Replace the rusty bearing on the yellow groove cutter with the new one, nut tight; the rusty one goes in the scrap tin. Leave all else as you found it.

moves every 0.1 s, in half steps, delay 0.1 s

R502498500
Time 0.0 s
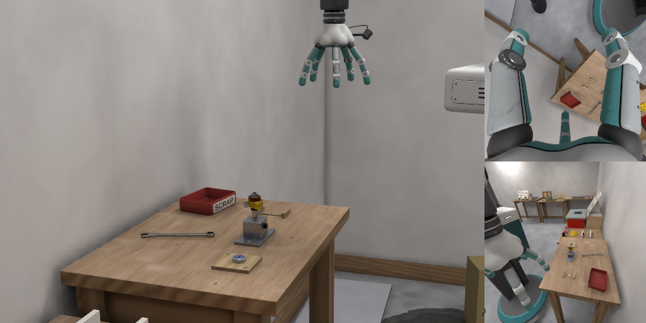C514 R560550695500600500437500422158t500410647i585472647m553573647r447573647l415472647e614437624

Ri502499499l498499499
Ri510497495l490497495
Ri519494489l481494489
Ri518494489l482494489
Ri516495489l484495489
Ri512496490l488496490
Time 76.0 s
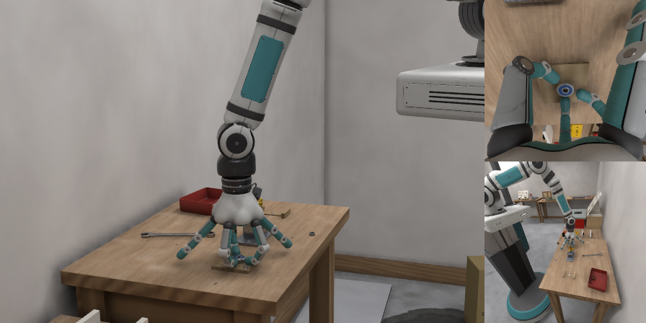C514 R495627560500600500522500402038t500473632i613463629m516522632r485522632l387463629e541473565

hold
Rt500504500m497496500r503496500
Rt500504500m497496500r503496500
Rt500504500r503496500
Rt500504500m497496500r503496500
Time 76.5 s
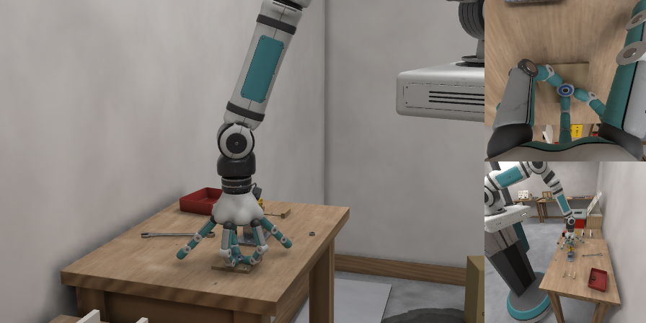C514 R495627560500600500522500402025t500480633i613463629m512517633r488516633l387463629e541473565

Rt500500499m499499499r500499499
Rt500502497i497501503m498497497r502497497l502501502
Rt500505496i494502505m497496496r503496496l505502505
Rt500506496i494502505l507503506
Ri494502505m497496497r504496497l507502506
Rt500506497i494502505l506502505
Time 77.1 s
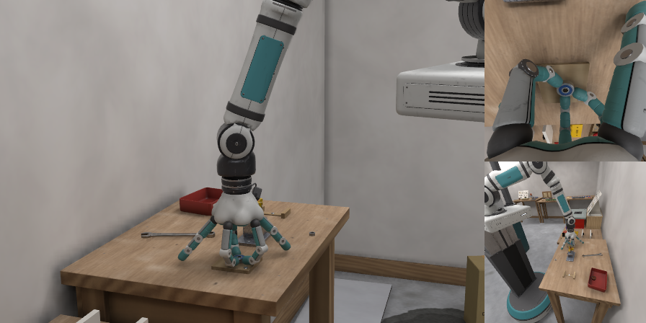C514 R495627560500600500522500402023t500480632i607465634m512516632r489515632l393465634e541473565

Ri494502505l506502505
Ri494502504
R502496501i495502504
R502486501
R504472501i496502503l501500501
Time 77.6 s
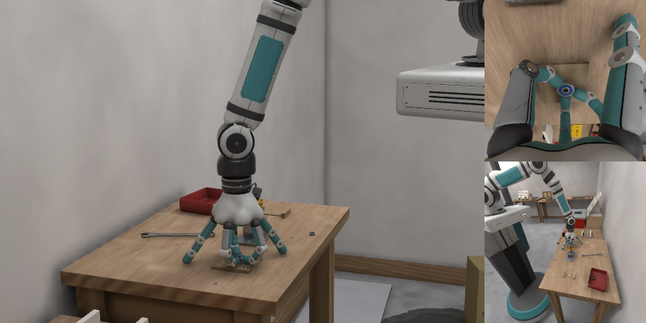C514 R495627560500600500522500402023t500481632i600467640m512516632r489515632l399467639e541473565

R504456501500492500500i499500500
R503442505500482500500
R505424519500470500500
R511412536500462500500i497501502
R516414556500460500500
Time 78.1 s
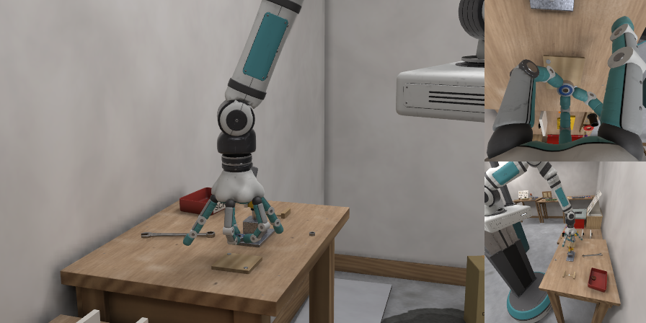C514 R496614562500600500535500406023t500481632i598468641m512516632r489515632l402468641e546462567

R518426574500458500500
R521442586500460500500
R522454591502462500500
R523464597502462500500
R523476595500460500500
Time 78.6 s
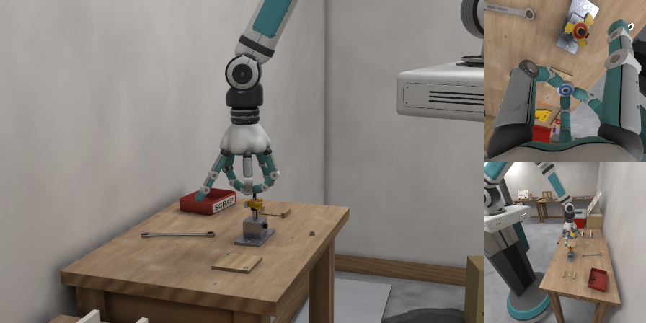C514 R501595586500600500570500429023t500481632i594469643m512516632r489515632l402468641e558446581

R520508573500458500500
R511534547502462500500
R505538521502474500500
R503530505500488500500
R504514501
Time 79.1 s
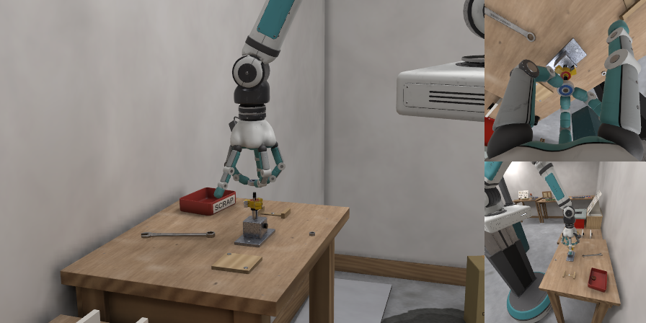C514 R504599600500600500588500453023t500481632i594469643m512516632r489515632l402468641e557450588

hold
hold
hold
R501502498
R501506498
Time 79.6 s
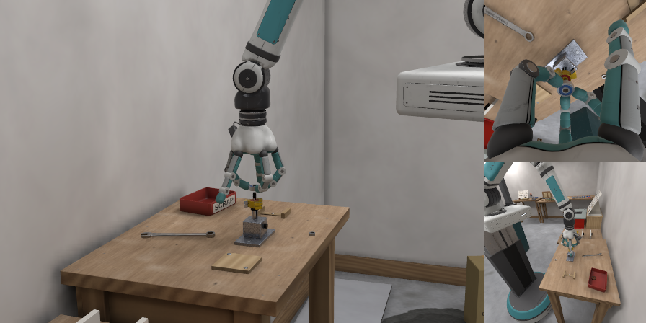C514 R504601600500600500589500454023t500481632i594469643m512516632r489515632l402468641e556451588

R501508498
R502508500
R502506501
R502504501
R502502500
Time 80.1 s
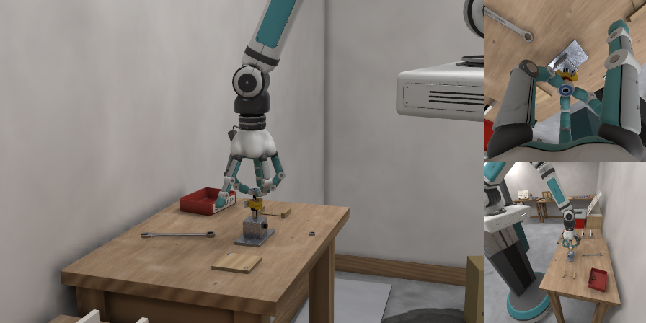C514 R504603600500600500589500454023t500481632i594469643m512516632r489516632l402468641e554453588

hold
hold
hold
R502502501500518500500
R502504501500536500500
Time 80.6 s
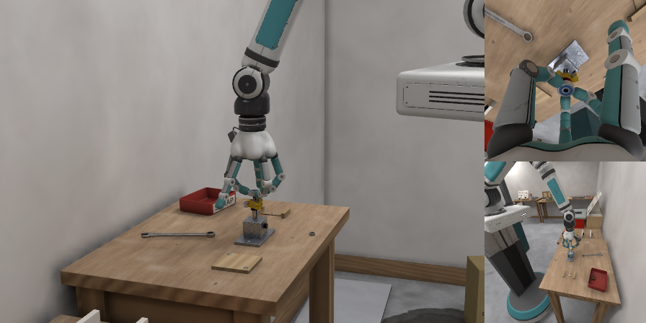C514 R504604600500600500586500449023t500481632i594469643m512516632r489516632l402468641e554453589

R504506501500546500500
R504508501500548500500
R504508501500544500500
R502504501500536500500
R502500501500520500500
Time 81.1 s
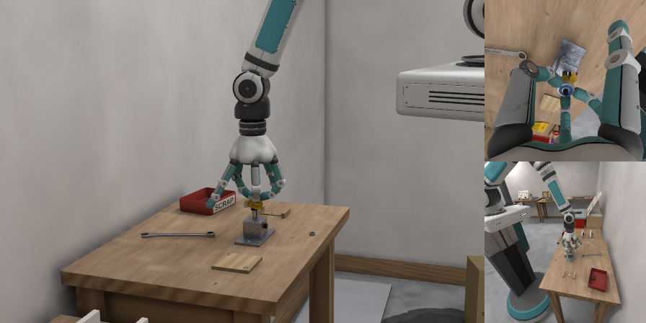C514 R504606600500600500559499419023t500481632i594469643m512516632r489516632l402468641e553455589

hold
hold
Rt500504497i501500499m497497498r503496498
Rt500501499i501500500m499499499r501499499l499500500
R502496501t500499500i501500500m501500500r500501500
